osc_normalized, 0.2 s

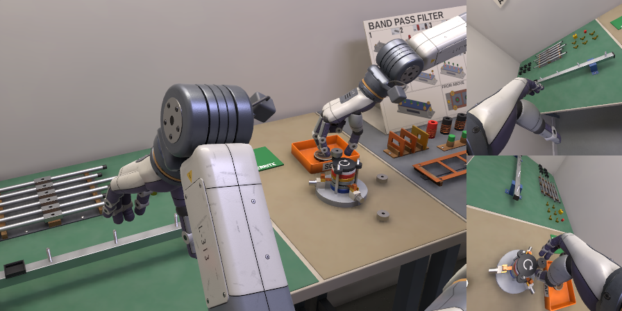R 534 -99 96, 0 0 -100, 77 64 0, 29, tips 15 25 125, 24 69 126, 6 69 125, -10 40 66, -21 39 59. L 438 446 242, 0 0 -100, -100 0 0, 96, tips 15 12 123, 21 -106 124, 4 -106 125, -13 -107 122, -28 -104 102. Base. Camera -7 771 665, 61 -62 -50, -72 -70 -1

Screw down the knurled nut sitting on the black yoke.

[-0.002, 0.000, -0.003, -0.003, -0.006, -0.002, 0.39, 0.000, 0.000, 0.000, 0.000, 0.000, 0.000, 0.000, 0.000, 0.000, 0.000, 0.000, 0.000, 0.000, 0.000, 0.000, 0.000, 0.000, 0.000, 0.000, 0.000, 0.000, -1.00, 0.000, 0.000, 0.000, 0.000, 0.000, 0.000, 0.000, 0.000, 0.000, 0.000, 0.000, 0.000, 0.000, 0.000, 0.000, 0.000, 0.000, 0.000]
